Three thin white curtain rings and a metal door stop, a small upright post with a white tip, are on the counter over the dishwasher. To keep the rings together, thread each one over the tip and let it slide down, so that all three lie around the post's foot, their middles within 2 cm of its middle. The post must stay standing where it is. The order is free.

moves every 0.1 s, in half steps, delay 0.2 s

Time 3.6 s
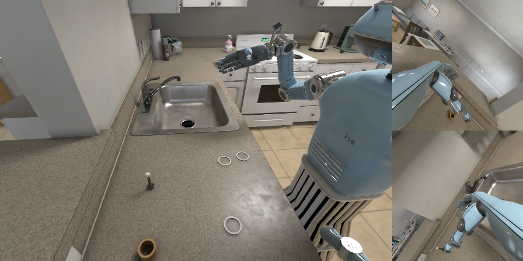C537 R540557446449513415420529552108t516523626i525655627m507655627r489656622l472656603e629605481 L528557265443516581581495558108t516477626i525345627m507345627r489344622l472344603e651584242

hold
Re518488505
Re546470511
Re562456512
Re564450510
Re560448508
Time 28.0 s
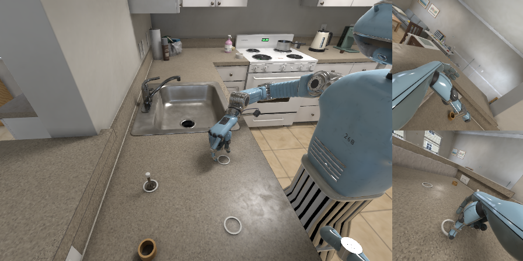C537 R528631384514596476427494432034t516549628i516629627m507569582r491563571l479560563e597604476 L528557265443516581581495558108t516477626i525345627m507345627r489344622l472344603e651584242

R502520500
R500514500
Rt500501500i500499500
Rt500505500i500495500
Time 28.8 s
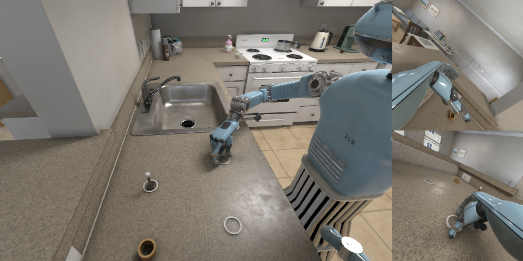C537 R529635383515596476427494432030t517550628i516625627m507569582r491563571l479560563e598606476 L528557265443516581581495558108t516477626i525345627m507345627r489344622l472344603e651584242

Ri500495500 L498500500
Rt499505500i500495500
Ri500495500
Rt499500500i499500500
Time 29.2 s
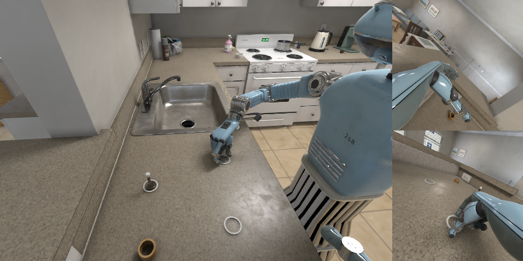C537 R529635383515596476427495432026t517552628i516618627m507569582r491563571l479560563e598606476 L528557265443516581581495558108t516477626i525345627m507345627r489344622l472344603e651584242

Rt499502500i500498500m500499499r500500499l501500499
Rt499503500m500499496r500500496l501500497
Rl501500496
Rt499504500m500499496r499500496
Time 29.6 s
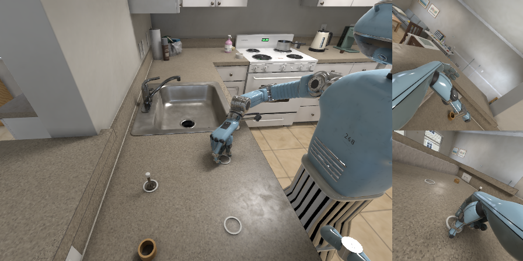C537 R529635383515596476427495432025t517551628i516616627m507569582r491563571l479560562e598606476 L528557265443516581581495558108t516477626i525345627m507345627r489344622l472344603e651584242

Rm501499496r499500496l501500497
Rl500501497
Ri500498500m500499496r500501497
Rm500499496
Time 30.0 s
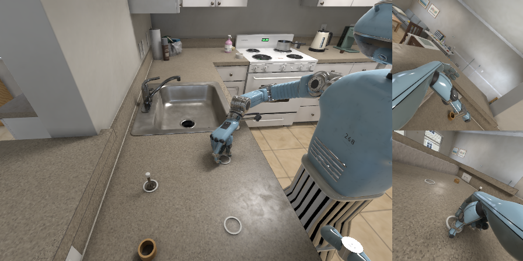C537 R529635383515596476427494432025t517551628i516615627m507569579r490563566l479561558e598606476 L528557265443516581581495558108t516477626i525345627m507345627r489344622l472344603e651584242

R498508498
R498506498m501499496
R498504498
R500502500m501499496
R500500500
Rt499504500
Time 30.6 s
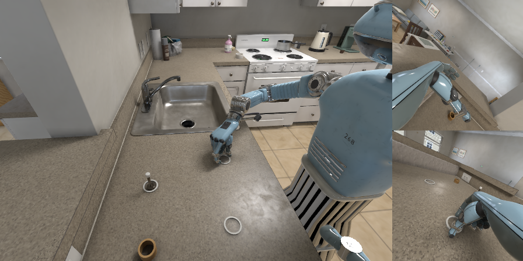C537 R529635383515596476427494432024t517552628i516615627m507569578r491563564l479562556e598606476 L528557265443516581581495558108t516477626i525345627m507345627r489344622l472344603e651584242

R500500500i500498500m500499496
R500498500 L500500500
Ri501497500
hold
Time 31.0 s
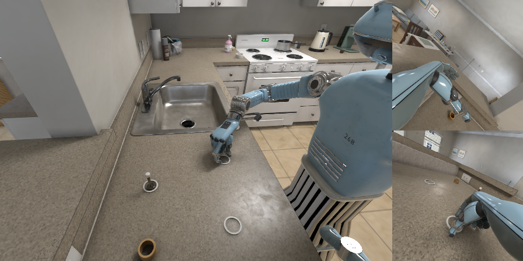C537 R529635383515596476427494432022t517553628i516615627m507569577r491563564l479562556e599606476 L528557265443516581581495558108t516477626i525345627m507345627r489344622l472344603e651584242

R500496500
R500494500
R500488500
R498476498
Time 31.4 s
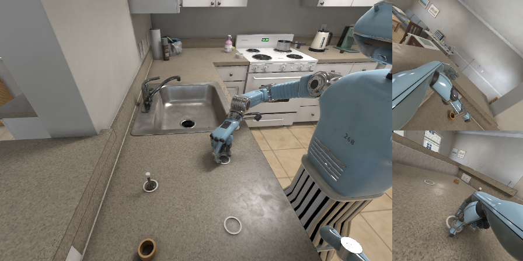C537 R529634383514596476427494432022t517554628i517615627m506569576r491563564l479562556e599606476 L528557265443516581581495558108t516477626i525345627m507345627r489344622l472344603e651584242

R490464496
R476454491498504500500
R455452481496510500500
R433460470494516498500
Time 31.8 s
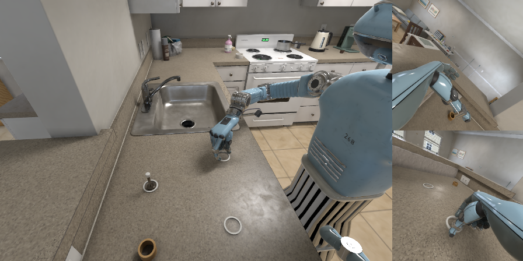C537 R527628382514596475427493432022t517554628i517615627m506569576r491563564l479562556e596604476 L528557265443516581581495558108t516477626i525345627m507345627r489344622l472344603e651584242

R415468463492522496500
R407472459490528496500
R405476459490530498500
R405478459490530498500
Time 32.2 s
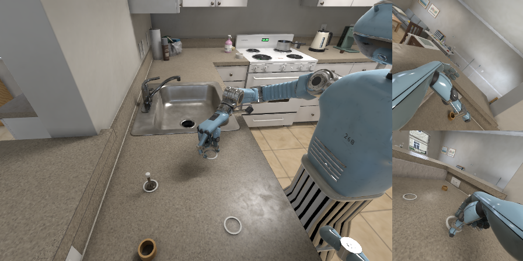C537 R511619375513594469418492443022t517554628i517615627m506569576r491563564l479562556e583605469 L528557265443516581581495558108t516477626i525345627m507345627r489344622l472344603e651584242

R405478459488530498500
R405478459488532498500
R411478461490530498500
R417480464492528498500
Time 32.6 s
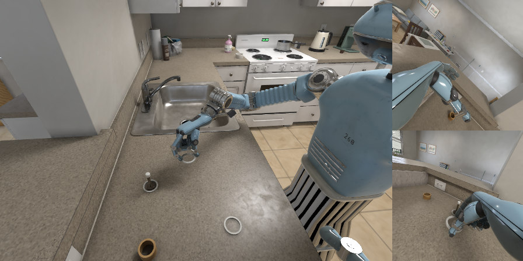C537 R490614365509591459407492463022t517554628i517615627m506569576r491563564l479562556e568607453 L528557265443516581581495558108t516477626i525345627m507345627r489344622l472344603e651584242

R423482466492524498500
R429484468492520500500
R437490474494518500500
R445496478496514500500
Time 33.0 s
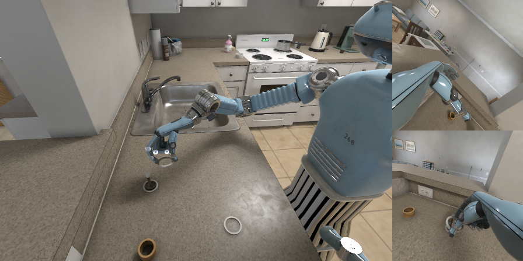C537 R472610357503587452402493482022t517554628i517615627m506569576r491563564l479562556e557605437 L528557265443516581581495558108t516477626i525345627m507345627r489344622l472344603e651584242

R456506483498510502500
R470520487
R484520494
hold
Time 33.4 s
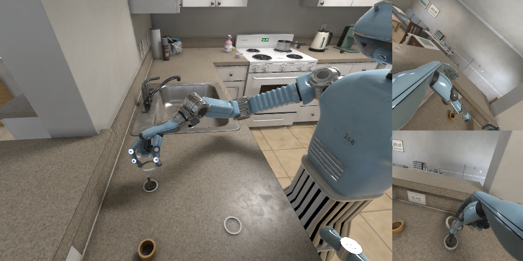C537 R461609352500586449401494490022t517554628i517615627m506569576r491563564l479562556e552602427 L527557265443516581581495558108t516477626i525345627m507345627r489344622l472344603e651584242

R500504502
hold
hold
R500512500
